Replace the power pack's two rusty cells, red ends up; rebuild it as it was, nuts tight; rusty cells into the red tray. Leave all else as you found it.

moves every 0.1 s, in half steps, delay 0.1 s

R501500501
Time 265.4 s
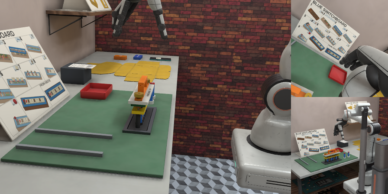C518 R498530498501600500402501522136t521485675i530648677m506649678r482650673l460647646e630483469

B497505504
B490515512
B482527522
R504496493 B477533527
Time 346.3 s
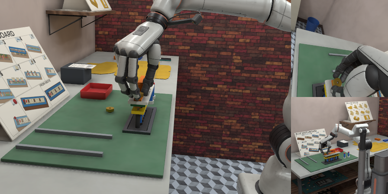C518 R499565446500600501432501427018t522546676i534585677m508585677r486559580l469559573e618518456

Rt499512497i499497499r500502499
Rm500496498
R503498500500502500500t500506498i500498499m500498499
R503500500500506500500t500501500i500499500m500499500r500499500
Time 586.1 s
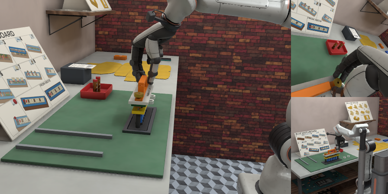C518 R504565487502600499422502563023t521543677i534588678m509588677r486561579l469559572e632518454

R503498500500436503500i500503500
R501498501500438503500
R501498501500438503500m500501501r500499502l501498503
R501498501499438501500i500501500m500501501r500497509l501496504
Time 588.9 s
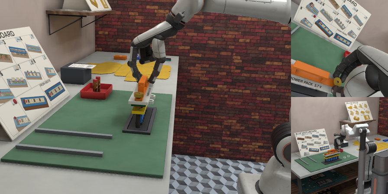C518 R505565487501600498411501545017t520547676i534587678m508585677r486558584l470558576e635519452

R499498499503566500500t503513496i499493498m500496498r500501497l500501497
R499500499503576500500t503512497i499494498r499502498
R497500500501578499500t503511497m500497499r499502498
R497498500501552499500t503510497
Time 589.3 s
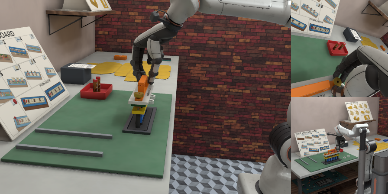C518 R505565487499600499447500585018t521546676i534587678m509585677r486560580l469559573e629518455

Rr500502499
R500500503500502497500
Rt503512497m500496498
Rt502511498i499495499
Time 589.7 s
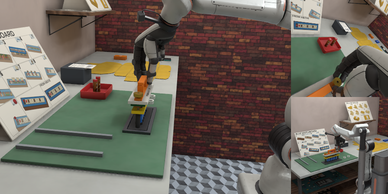C518 R504565487500600499454500589018t521546676i534587678m509585677r486561580l469559573e626518455

R500498500500496500500t501504499i500498500m500499500
R500498500500488500500t500499500i500501500m500501501r500499500
R501500501500462500500m500502500
R501500501500432500500t500498500i500502500m500502500
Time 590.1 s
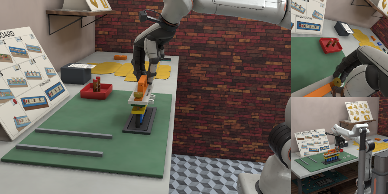C518 R504565487501600500442501582021t521544676i534587678m509586677r486560580l469559573e629518455

R503498500499426501500i500503500m500503500
R501496501500434503500t500498500r500501500
R501496501500436503500t500499500
R501498501499438501500
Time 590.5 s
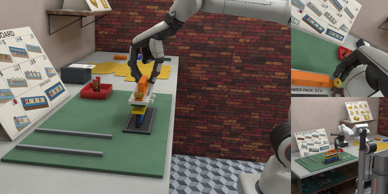C518 R505565487502600500406502535026t521542676i534590678m509589677r486561580l469559573e634519452

R501498501499442501500m500501500r500499501l500499501
R501500501500442503500i500501500r499500504l500499502
R501500501497440503500t500499500m500502500r499499506l501497507
R501498501499438501500r500499505l500499506
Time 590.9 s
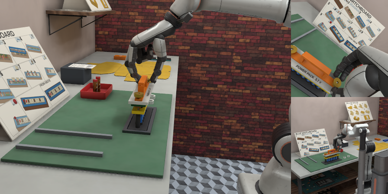C518 R505565487501600500400501497027t521542676i534591678m509590677r486560584l469557576e630518452

R501498501499436501500r501496506l501499503
R500500500497434500500r500497505l501500502
R500500500499450499500r500499506l501500502
R500500500499478499500r500500503l500500502
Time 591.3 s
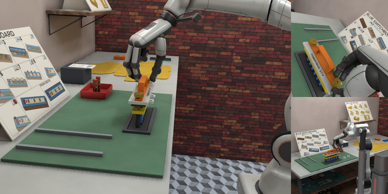C518 R504565488500600501412501452028t521542676i534591678m509591677r486557592l469556581e620518456

Rr500501502l500500502
Rr500500501l500500502
R501500501499500499500l501500502
hold
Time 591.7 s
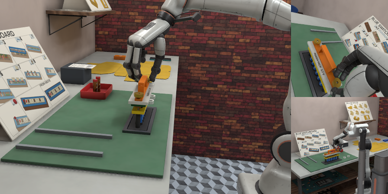C518 R505565488501600500413501451028t521542676i534591678m509591677r486557593l469556583e619518457

Rl501499501
R501498499l500499501
Rt500502500i500498500m500498500
R501500499500502500500t500504500i500496500m500496500
R501500499500504500500i500496500
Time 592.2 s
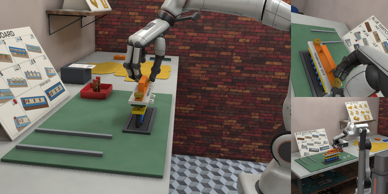C518 R505565487501600500412501452023t521544676i534588678m509589677r486557593l469555584e619518457

R503500500501506501500t501502500i500499500m500499500
R503500500500510503500t502512496i499496498m500496498r500501497l501501498
R501500499499532501500t502520494i498492497m499493497r500500496l501501496
R500498500500554500500t502520494i498491497m499493497r500500496
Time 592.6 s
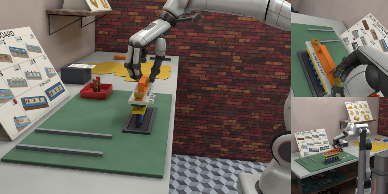C518 R505565488501600500407500463019t521547676i533587677m509586677r486557591l470556582e623518455

R500498497500564500500t503526491i498487496m499490496r500500496l501501496
R500498497501562501500r500500496l501501497
R501498499501560501500t504526491i498486496m500489496r500501496l501501497
R500498500501560501500t504524492i498487496m500490496r500501496l500501497
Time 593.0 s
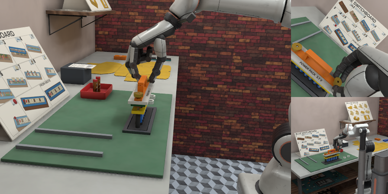C518 R505565487501600499400501509017t520548675i533587677m508586676r486557586l470557578e632518451

R499498499501562501500t504523492i498488496m500491496r499501496l500501497
R499498499503562500500t503521493i498489497m500492497r499501496l500501497
R499498499501562499500t503519494i499490497m500493497l500501497
R499498501501564499500t503518494r500502498l500501498
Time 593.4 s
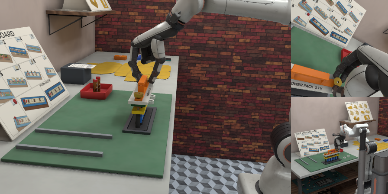C518 R505565487500600499416501554017t520547676i533587678m509585677r486558581l469559574e635519452

R499498501501572499500t503517495i499491497m500494497r500502498
R497498500501578499500t503516496i498492498m500495498l500500499
R497498500501556499500t502515496r499502499
R499498501501524499500
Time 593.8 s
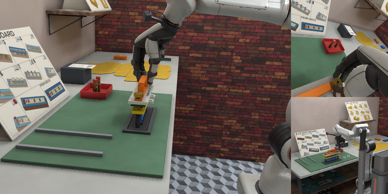C518 R504565487499600499452500588018t520547676i533587678m509586677r486560580l469559572e628518455

Rt502514496i499493497m500495498
Rt503513497i499494498m500496499
Rt502511497m500497499
R500498503501496499500t501505499i499497500m500498500
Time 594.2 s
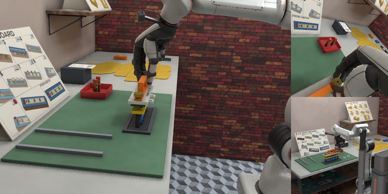C518 R505565487500600500454500589018t520546676i533587678m509586677r485561580l469559572e627518455

R500500503500492500500t499500500i500500501m500500499
R501500501500468500500t500499500i500501500m500501500
R501500501500436500500t500499500i500502500m500502500
R503498500500424500500t500499499i500503499m500503500
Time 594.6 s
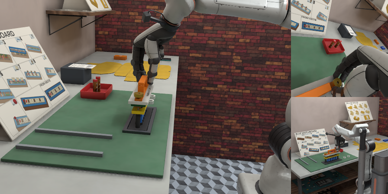C518 R504565487501600500433501574022t520544677i533588678m509587677r485561580l469559572e631518454

R503496500500432503500t500498500m500503500
R501496501500438503500t500499500i500502500
R501498501500440503500
R501498501499440501500t500499500r500499502l500499502
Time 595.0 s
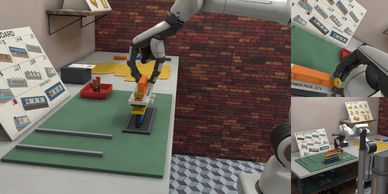C518 R505565487501600501404501527026t520543676i533591678m509590677r485561580l469559572e634519451

R501498501499440501500t501499500m500501501r501499505l501497507
R501498501497440503500r501498505l500498505
R501500501497440503500i500501500m500501501r500498509l502497505
R501500501499436501500m500501500l502498504
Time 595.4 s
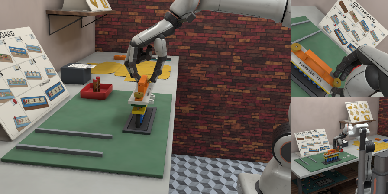C518 R505565487500600501402500481028t521542676i533591678m509591678r486558588l469555579e629518452

R500500500499436499500r499501505l501498504
R500500500499446499500r500500503
R499500501497472500500l500500502
Rr500499502
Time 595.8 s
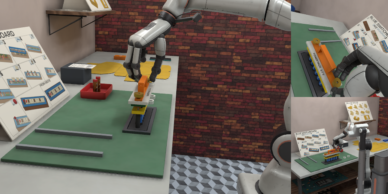C518 R504565488500600501413500452028t521542676i533592678m509592678r486558592l470554583e620518457

R503500500499500499500l501501502
R503500500r500499501
Rt500504500i500496500m500496500
R501500499499502499500m500495500
R501502499499504499500t500504500i500495500
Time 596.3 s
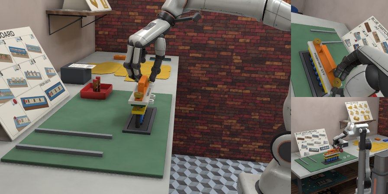C518 R505565487500600500412500452025t521544676i533590678m509589678r486557594l470555584e619518457

R501502499500506500500t501505499i500499499m500499499r500500499l500500499
R503500500500516500500t502513496i499496498m500496497r500500496l500501497
R503500500500542500500t502519494i499493498m499493497l501500496
R501498499500560500500t503521493i499491497m499491496r500500496l501501496
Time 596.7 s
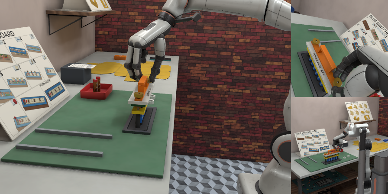C518 R505565487501600499408501462019t521547676i533588677m509587677r486557591l470556582e623518454

R500498497501564501500t503524492i498488497m499490496r500500496l501501496
R499498499501564501500t503523492i498489496r500500496
R500498500501562501500t503524492i498488496m500490496r500501496l500501497
R500498500503562500500t503523493m500491497r500501496l500501497
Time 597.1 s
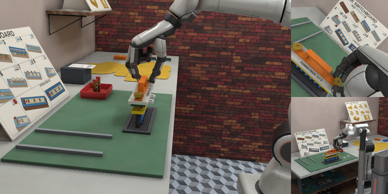C518 R505565487501600498400501509017t520548676i533587677m508586676r486557586l470557578e633518451

R500498500503560500500t503522493i498489497r500501496l500501497
R500498500503560500500t503521493r499501496l500501497
R500500500501562499500t503519494i498490497m500492497
R499500501501568499500t502517495i499491497m500493497r499502498l500501498
